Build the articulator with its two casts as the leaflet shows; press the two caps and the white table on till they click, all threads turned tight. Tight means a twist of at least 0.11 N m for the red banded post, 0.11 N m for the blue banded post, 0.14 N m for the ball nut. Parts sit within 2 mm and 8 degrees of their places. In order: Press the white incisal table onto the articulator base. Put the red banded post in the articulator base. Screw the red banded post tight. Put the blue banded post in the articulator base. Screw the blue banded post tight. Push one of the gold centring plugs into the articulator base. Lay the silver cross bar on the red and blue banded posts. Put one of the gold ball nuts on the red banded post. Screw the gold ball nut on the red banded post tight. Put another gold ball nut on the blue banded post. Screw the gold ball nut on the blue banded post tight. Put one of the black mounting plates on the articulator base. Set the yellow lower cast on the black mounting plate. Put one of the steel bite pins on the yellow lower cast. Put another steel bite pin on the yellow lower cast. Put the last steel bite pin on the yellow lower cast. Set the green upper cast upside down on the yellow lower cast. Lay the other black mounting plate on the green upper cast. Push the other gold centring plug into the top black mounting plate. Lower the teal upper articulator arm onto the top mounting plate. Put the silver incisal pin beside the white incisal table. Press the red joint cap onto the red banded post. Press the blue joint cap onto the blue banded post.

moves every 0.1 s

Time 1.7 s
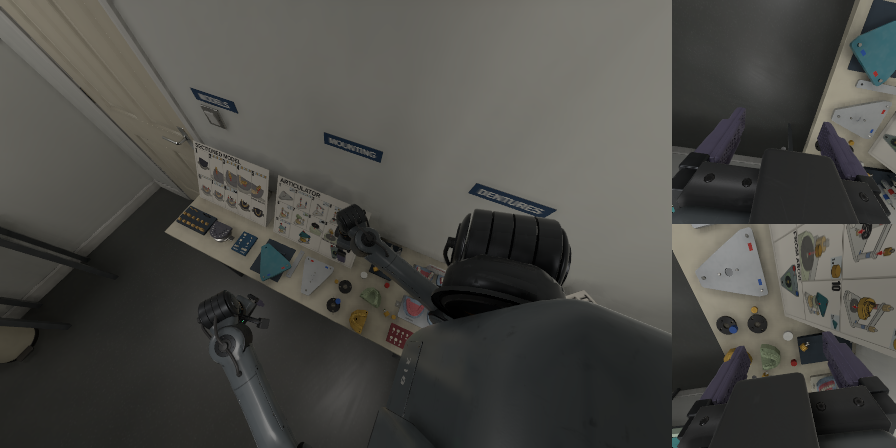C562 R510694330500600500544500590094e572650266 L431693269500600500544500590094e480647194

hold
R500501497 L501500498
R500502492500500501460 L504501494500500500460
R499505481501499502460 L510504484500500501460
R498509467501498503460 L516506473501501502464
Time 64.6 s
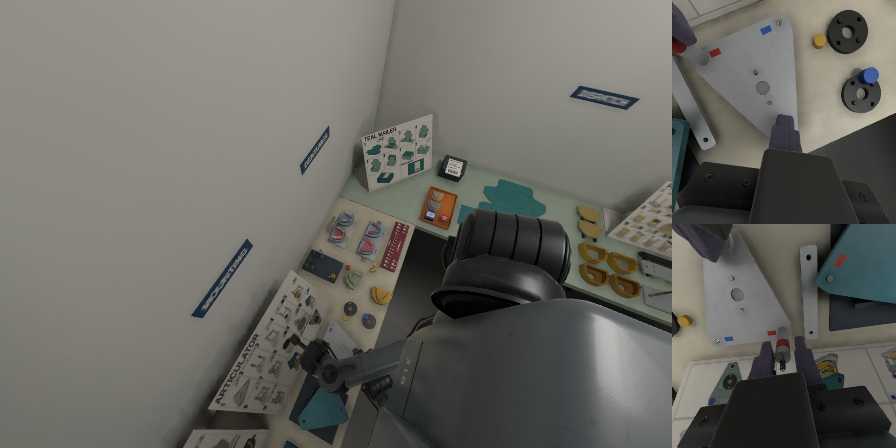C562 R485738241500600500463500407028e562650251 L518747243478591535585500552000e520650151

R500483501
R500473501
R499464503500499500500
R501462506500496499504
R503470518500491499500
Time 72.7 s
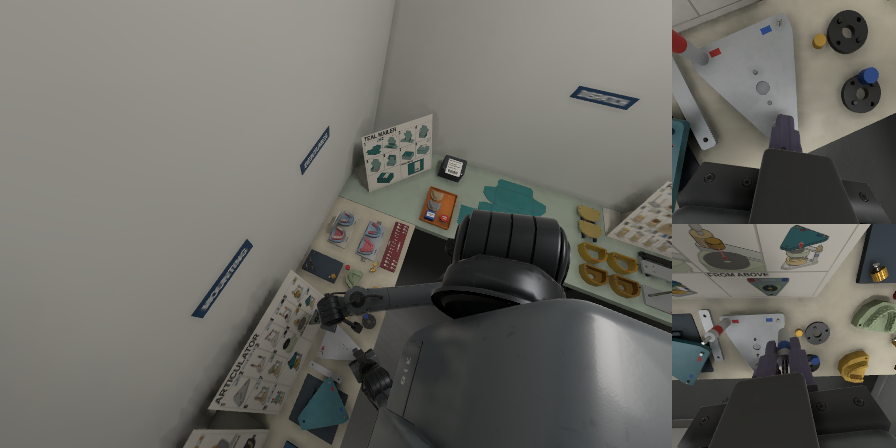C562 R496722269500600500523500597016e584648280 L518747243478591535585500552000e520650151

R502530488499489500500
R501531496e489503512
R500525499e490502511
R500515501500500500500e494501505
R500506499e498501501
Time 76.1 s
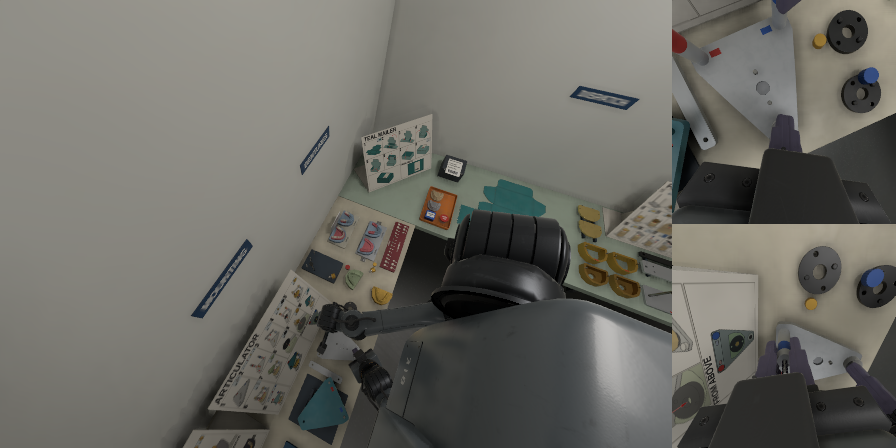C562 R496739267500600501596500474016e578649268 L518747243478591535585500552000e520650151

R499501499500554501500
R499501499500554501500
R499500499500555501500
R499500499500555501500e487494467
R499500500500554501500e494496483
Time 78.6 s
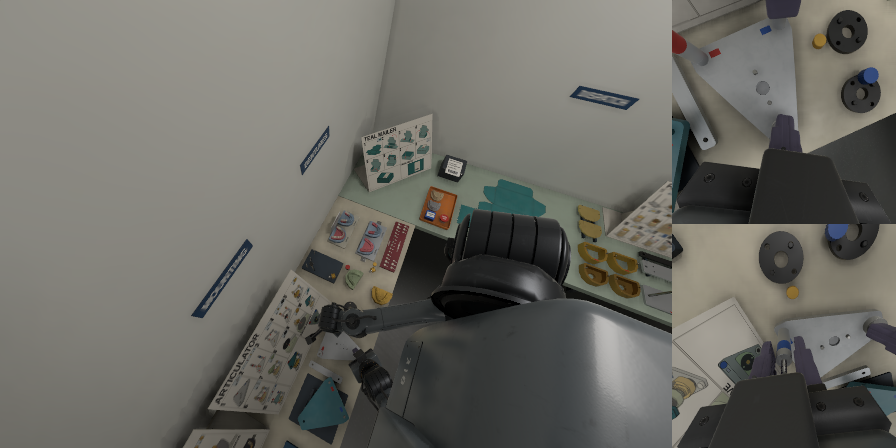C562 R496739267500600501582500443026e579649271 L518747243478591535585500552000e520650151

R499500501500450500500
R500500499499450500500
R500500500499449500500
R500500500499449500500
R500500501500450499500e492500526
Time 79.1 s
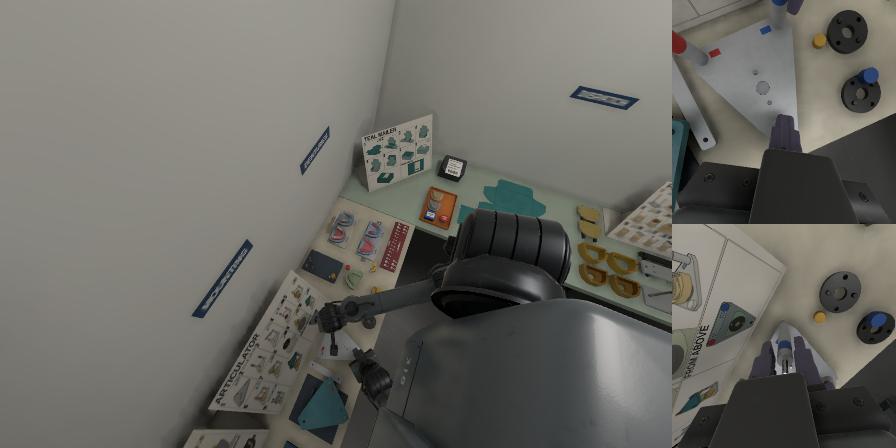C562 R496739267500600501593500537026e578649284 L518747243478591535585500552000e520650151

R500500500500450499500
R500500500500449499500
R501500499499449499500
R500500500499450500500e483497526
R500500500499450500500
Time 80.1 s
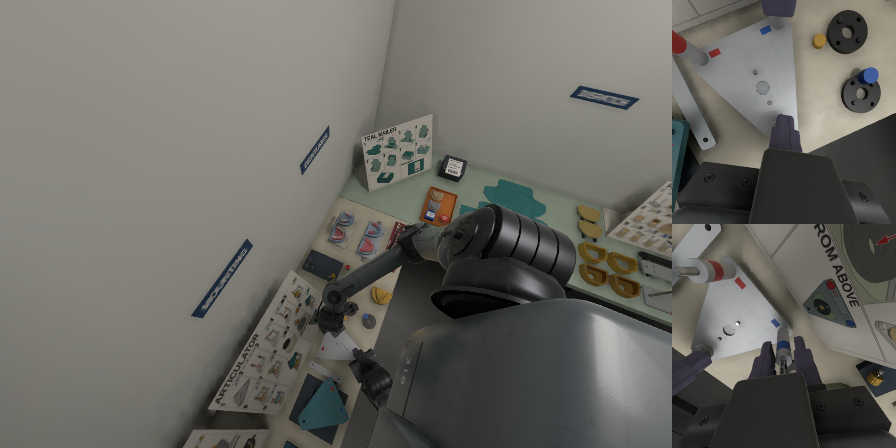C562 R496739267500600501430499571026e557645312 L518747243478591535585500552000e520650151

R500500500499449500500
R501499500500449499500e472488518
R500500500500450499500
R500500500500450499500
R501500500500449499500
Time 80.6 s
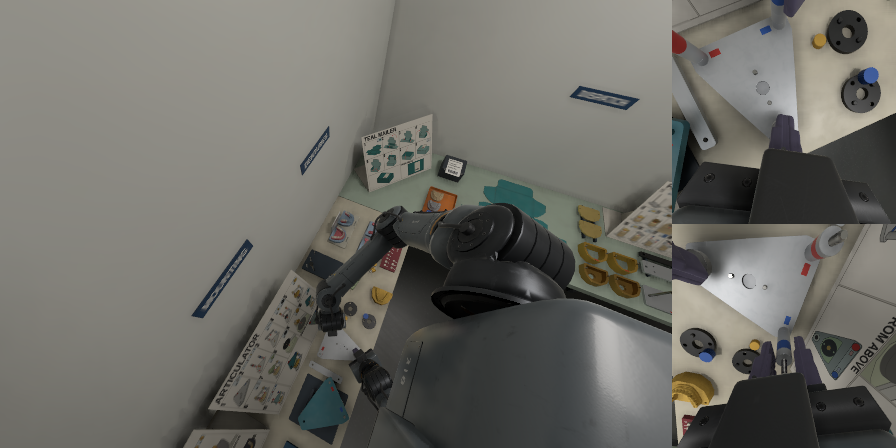C562 R496739267500600501402500481026e542639321 L518747243478591535585500552000e520650151

R500500500500459500500
R500500500500480500500
hold
hold
R501500500500500500473
hold
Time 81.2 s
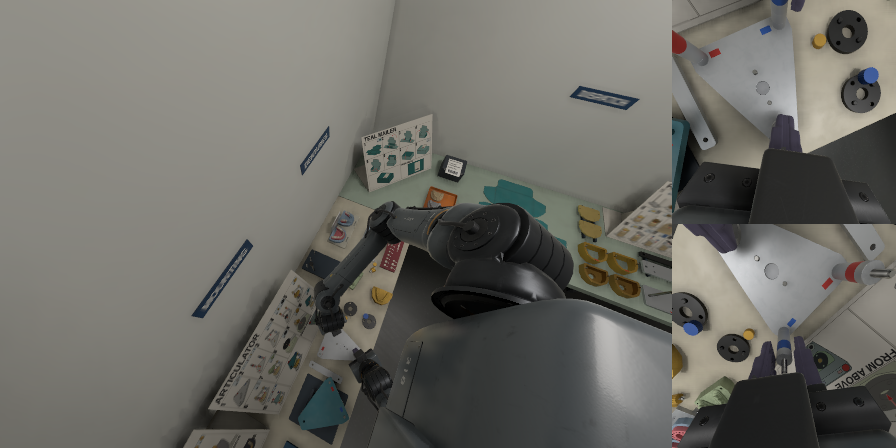C562 R496739267500600501411500454026e537636323 L518747243478591535585500552000e520650151

hold
hold
hold
hold
R500500500500511500500
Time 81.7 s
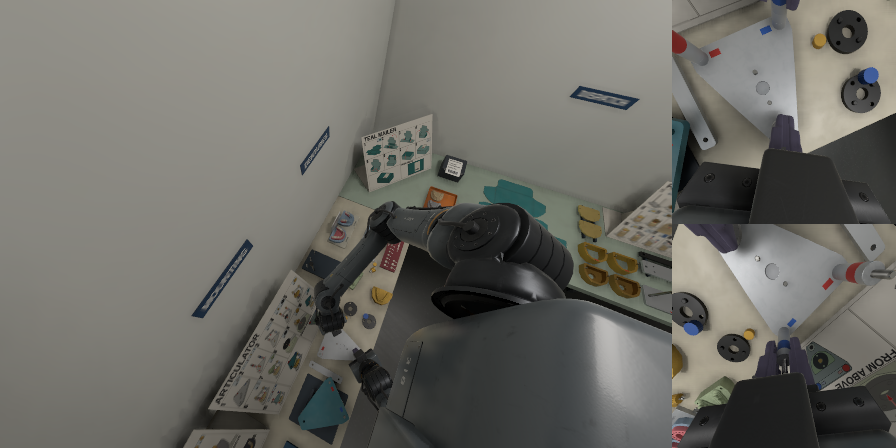C562 R496739267500600501410500456017e537636323 L518747243478591535585500552000e520650151

R500500500500533500500
R500500500499548500500
R500500500499553501500
R500500500500554501500
R499500500500554500500
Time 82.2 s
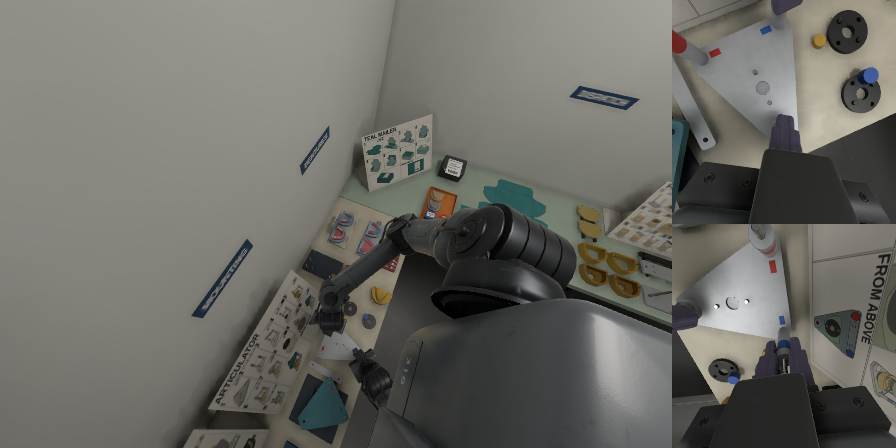C562 R496739267500600501411500546017e549642317 L518747243478591535585500552000e520650151

R499500500500554501500
R499500500500554501500e525509482
R499500500500554501500
R499500500500554501500
R499500500500554501500
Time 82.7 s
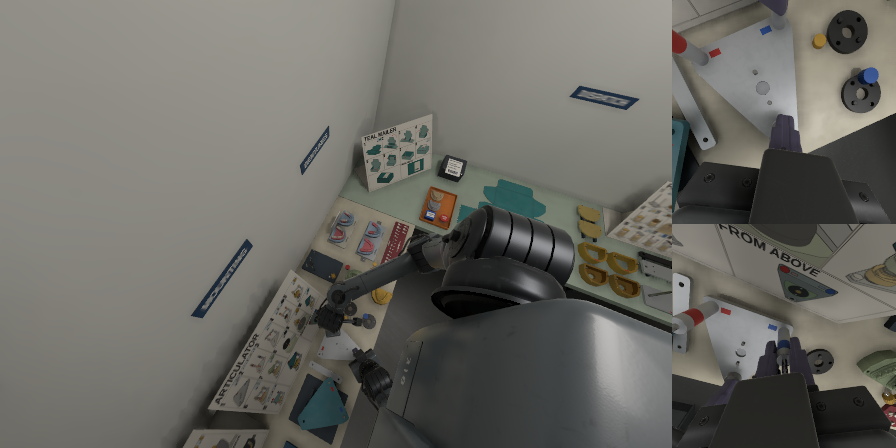C562 R495739267500600501496499600017e563647306 L517747244479591535585500552000e518650152

R499500500500554501500
R499500500500554501500
R499500500500553501500
R499500500500553500500e514502475
R499500500500554500500
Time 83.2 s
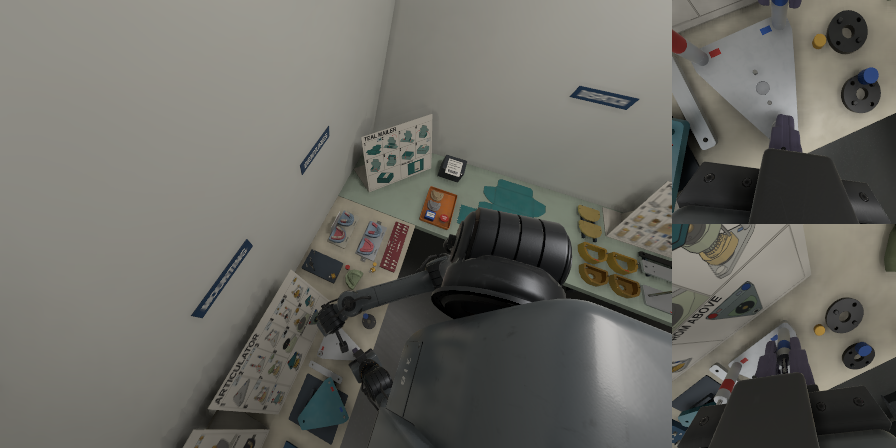C562 R495739267500600501585499553017e574649291 L517747244478591535585500552000e518650152

R499500500499554500500
R499500500499553501500
R499500500500553501500
R499500500500554501500e503500475
R500500500499554501500
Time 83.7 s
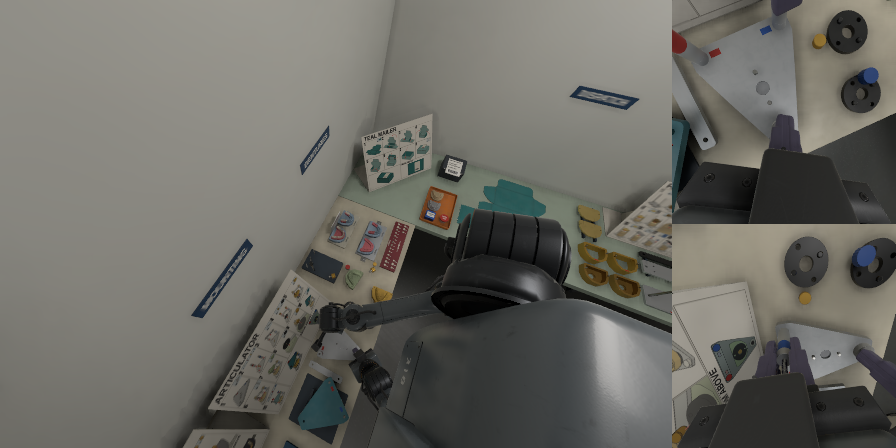C562 R495739267500600501588500453017e577649277 L517747244479591535585500552000e518650152

R499500500499553501500
R499500500500553501500e497499472
R499499500500553501500
R499499500500553501500
R499499500500554501500e489496465
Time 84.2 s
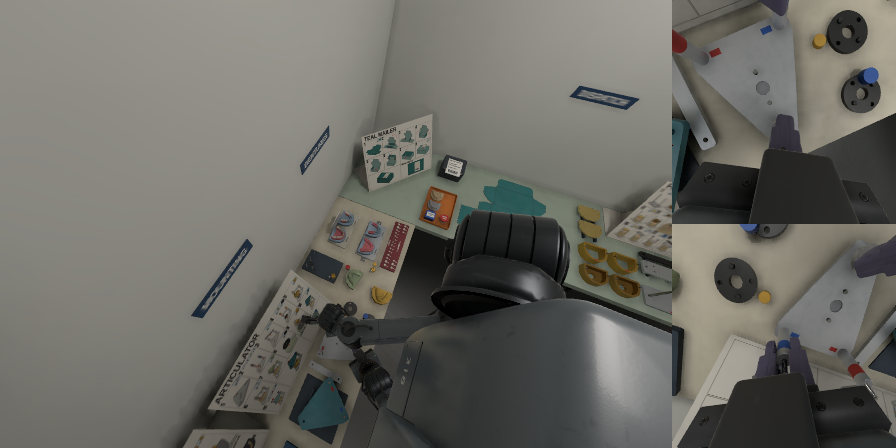C562 R496739267500600500505500400017e576649259 L518747243478591535585500552000e520650151

R499499500500553501500
R499500500500553501500e489495474
R499500500501543501500e495497490
R500499500501521500500
hold
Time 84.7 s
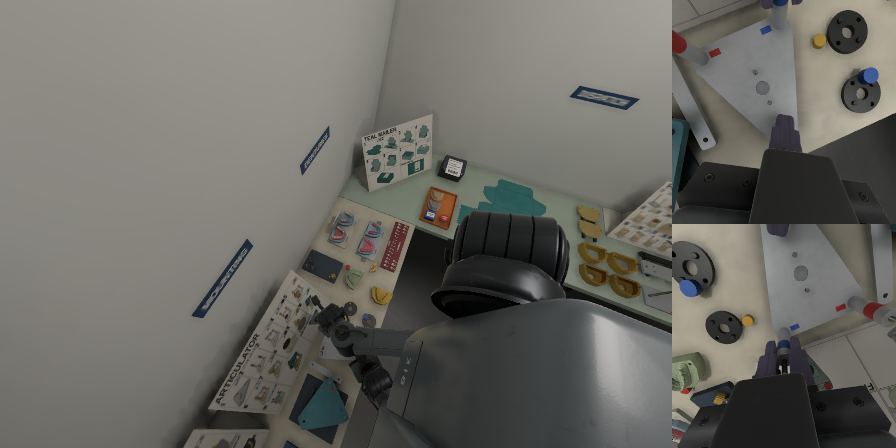C562 R496739267500600501438501421017e571647248 L518747243478591535585500552000e520650151

R500500500500500500500
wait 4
R499499500
hold
hold
R499500500500500500510
hold
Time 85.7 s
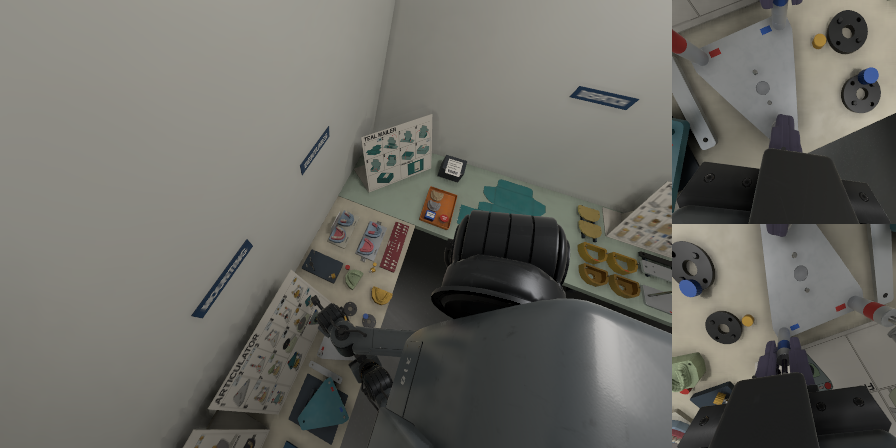C562 R496739267500600500438500421017e571647247 L518747243478591535585500552000e520650151

hold
hold
hold
R501500500
R501500500500489500500e503501502
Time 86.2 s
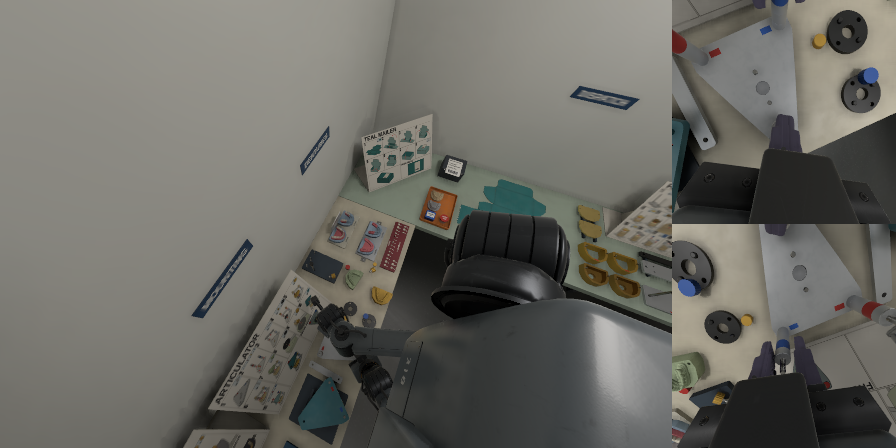C562 R495739266500600500440500420027e571647248 L518747243478591535585500552000e520650151

R501500500500468500500e506502508
R501500501500452500500
R500500500500447500500
R500500501500446500500
R500500500500446500500
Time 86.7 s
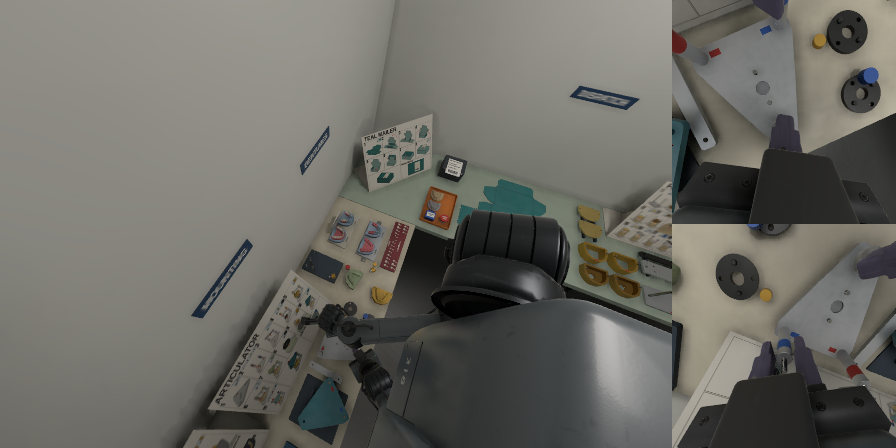C562 R495739267500600501529501404027e576649260 L518747243478591535585500552000e520650151

R500500500500447500500
R500500499499447500500
R500500500499447499500e503501528
R500500500500446499500
R500500501500447500500
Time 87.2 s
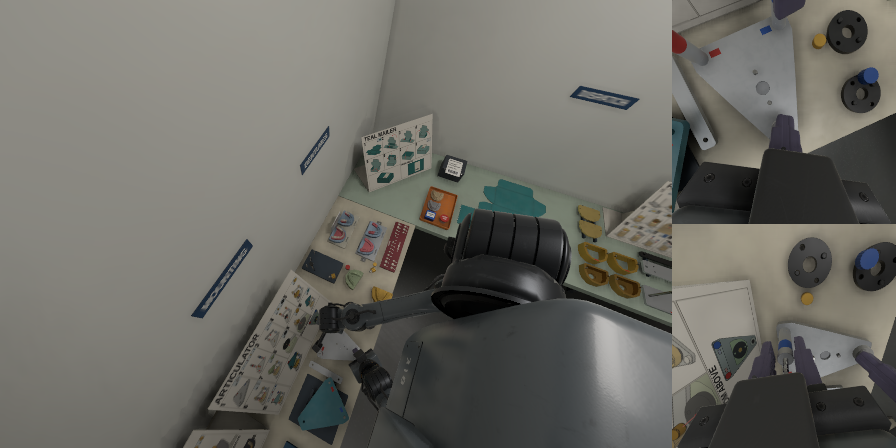C562 R495739267500600502597500477027e578650277 L518747243478591535585500552000e520650151

R500500500499447500500
R500500500499447499500
R500500500499447499500e490499525
R500500500499447500500
R500500500500447500500
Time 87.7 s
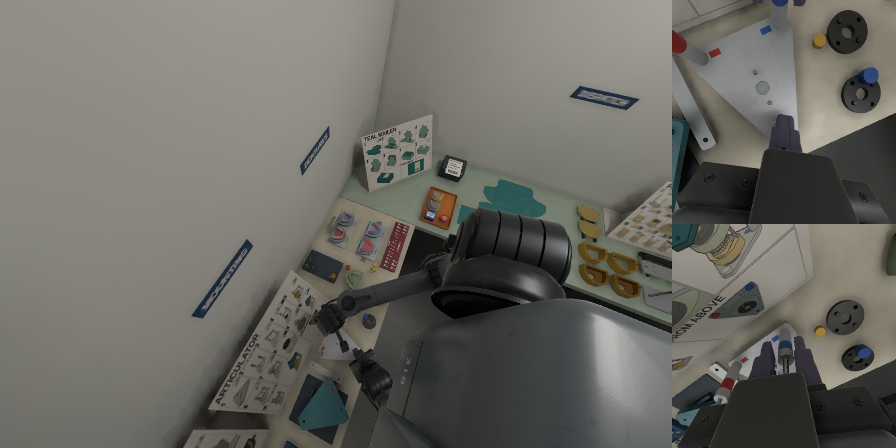C562 R495739267500600501577500564027e574649291 L518747243478591535585500552000e520650151

R501500499500447499500
R500500500499447499500
R500500500499447499500
R500500500500447499500e474494528
R500500500500447499500
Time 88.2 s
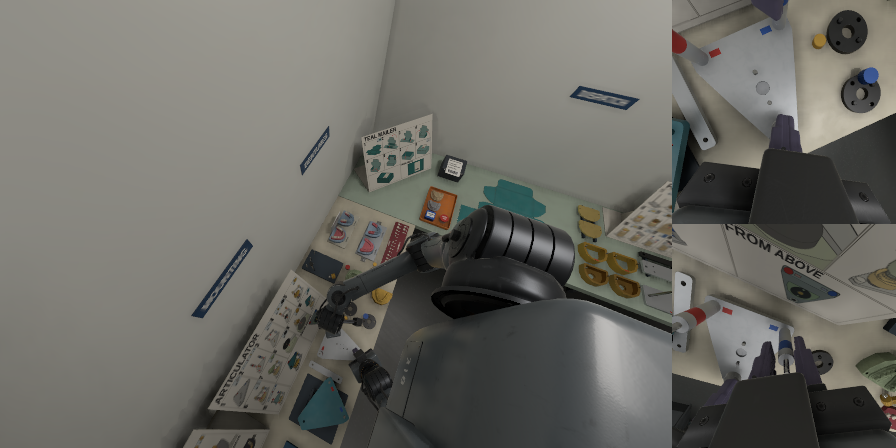C562 R495739266500600501473499596027e563647306 L518747243478591535585500552000e520650151

R500500501500447499500
R500501500499446500500
R500500500499446500500
R500500500500447499500
R500500499500447499500
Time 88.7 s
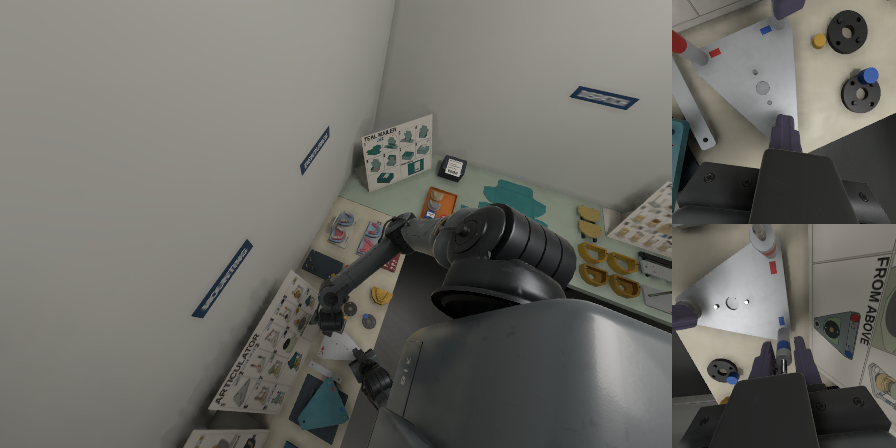C562 R495739266500600501403500526027e548642318 L518747243478591535585500552000e520650151

R500500500500447500500
R501500501500447500500
R501500500500457499500
R500500500500478499500
hold
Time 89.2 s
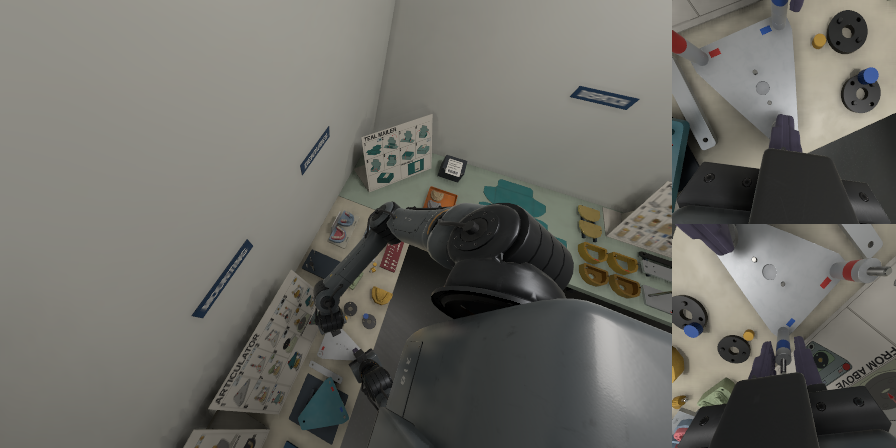C562 R495739267500600501410500456027e537637323 L518747243478591535585500552000e520650151

hold
R500500500500501500473
hold
hold
hold
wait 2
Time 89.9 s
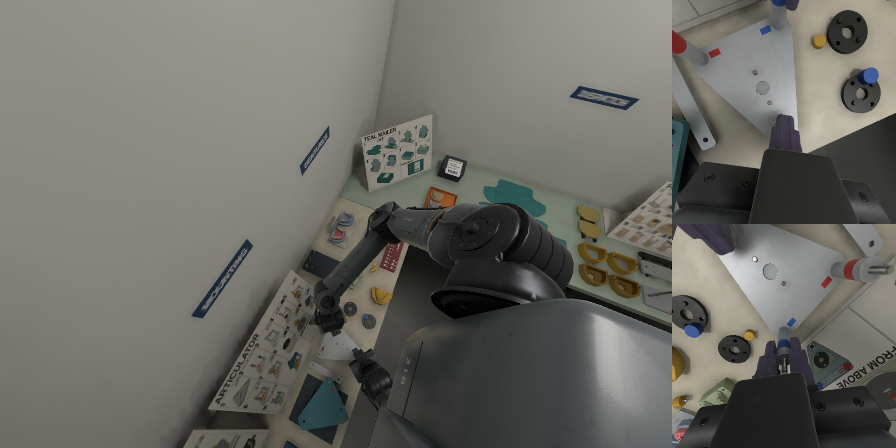C562 R496739267500600501410501457017e537637323 L518747243478591535585500552000e520650151

R500500499500510500500
R500500499500532501500
R499500499500549501500
R499500499500554501500e524511489
R499500499500555501500
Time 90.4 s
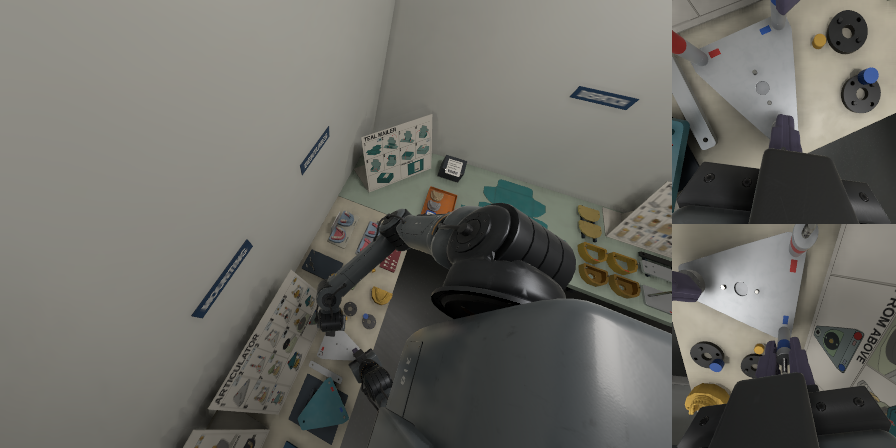C562 R496739267500600501402500519017e546641319 L518747243478591535585500553000e520650151

R499500499500555501500
R499500499500554501500
R499500500500554501500
R499500500500555501500
R499499500500554501500
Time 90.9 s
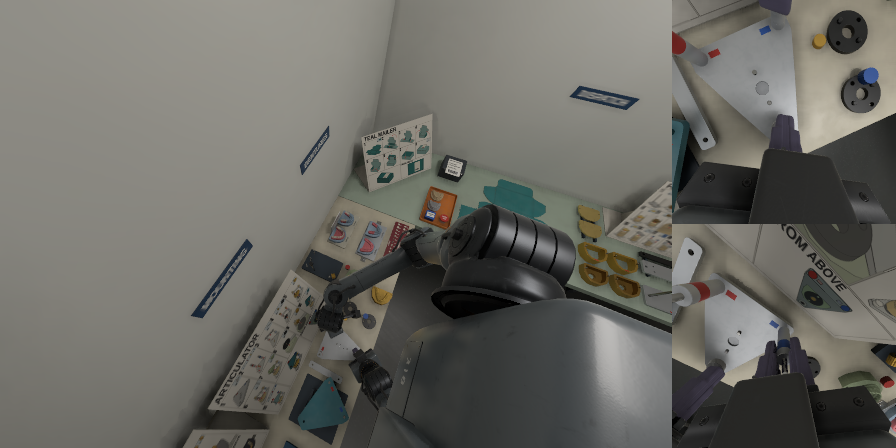C562 R495739267501600501468500595017e560646308 L517747244479591535585500552000e518650152

R499499500500554501500
R499500500500554501500e521504476
R499500501500554501500
R499499501500554500500
R499499501500554500500
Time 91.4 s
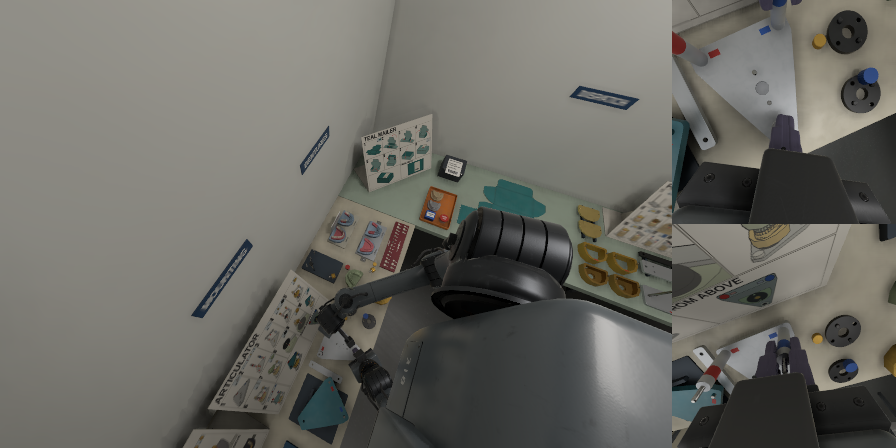C562 R494739267500600501566499575017e572649294 L517747244478591535585500552000e518650152

R499499501500553501500
R499499501500553501500
R499499501500554500500e507501475
R500499501499554501500
R500499501499554501500
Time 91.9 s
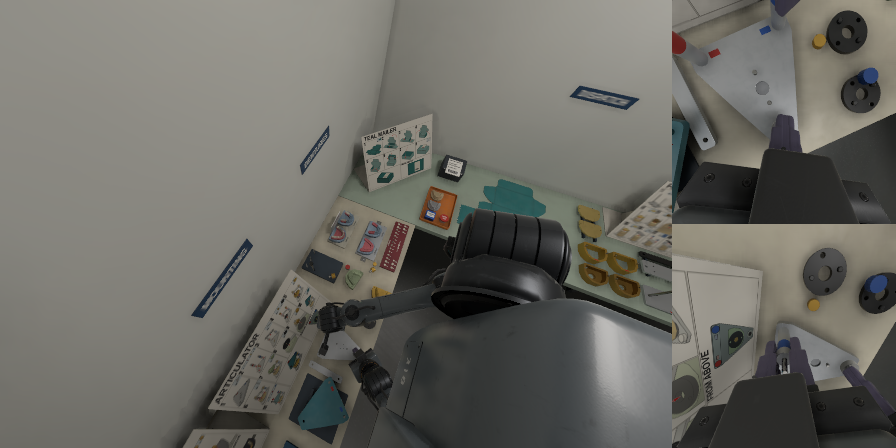C562 R495739267500600501598500481017e577649279 L517747244479591535585500552000e518650152

R499499500500553501500
R499499500500553500500e498500475
R499499500500553501500
R499499500500554501500
R499499500500554501500
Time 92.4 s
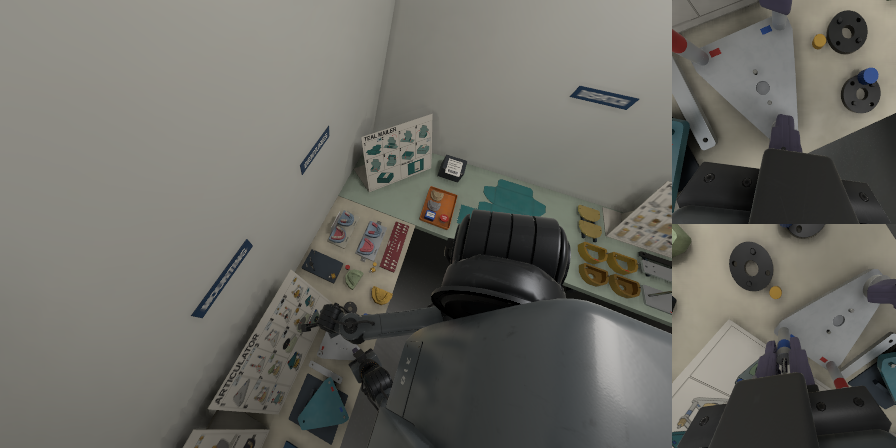C562 R496739267501600500533500405017e577649262 L518747243478591535585500552000e520650151

R499499499500553501500e489496466
R499499499500553501500
R499499499500553501500e489495474
R499499499500543501500e496497490
R500500500500521500500
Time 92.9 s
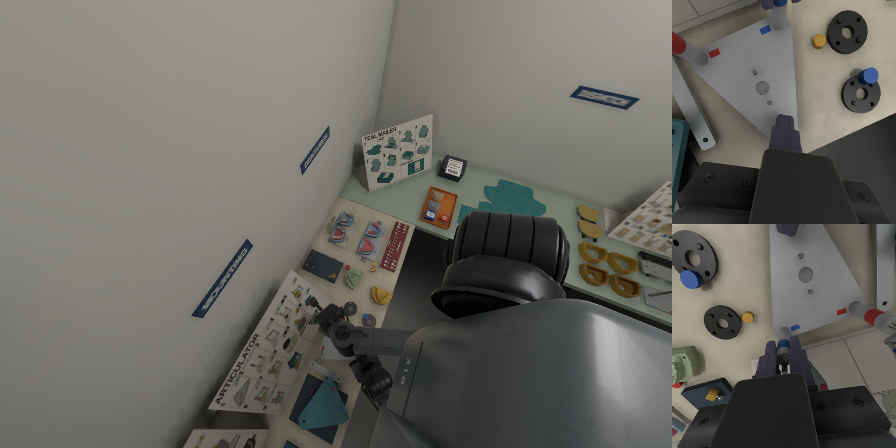C562 R496739267500600500440501420017e571647248 L518747243478591535585500552000e520650151

hold
hold
R500499499500499500510
hold
hold
hold
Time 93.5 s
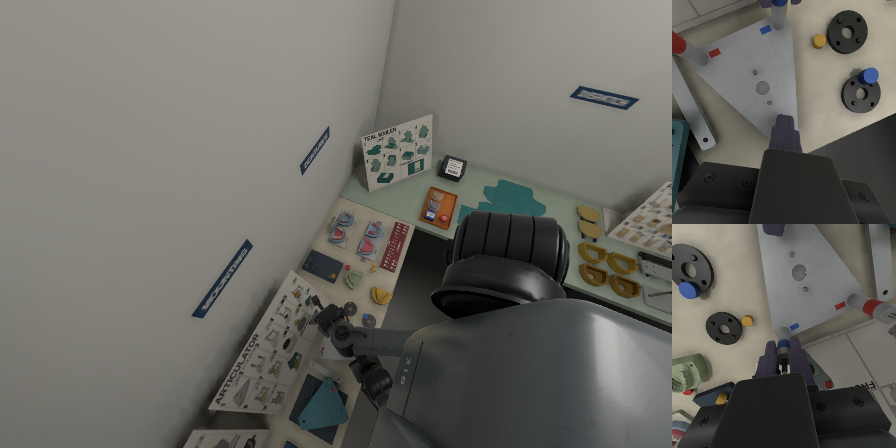C562 R496739267500600501437501423021e571647248 L518747243478591535585500552000e520650151

hold
hold
R501501501500498500500
R501501501500479500500e501500501
R500500500500458500500e506502510
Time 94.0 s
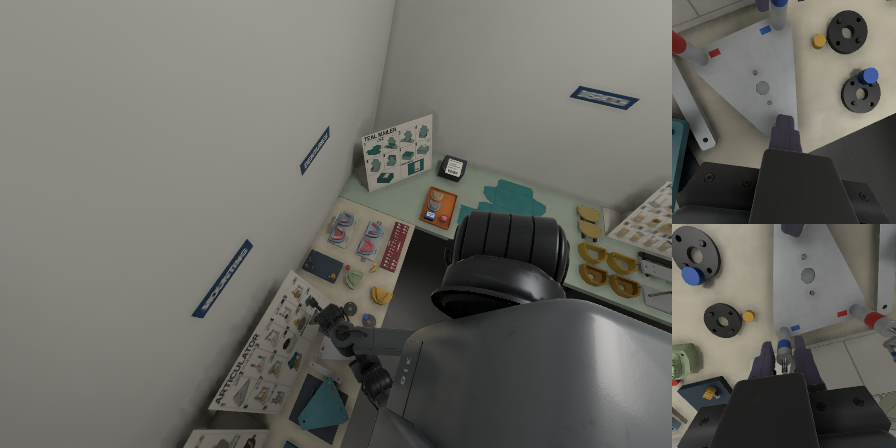C562 R496739267500600500456501410027e572647248 L518747243478591535585500552000e520650151

R499500500500448500500
R500500501500446500500
R501500500500446500500e513504535
R500500499500446500500
R500500500499446500500
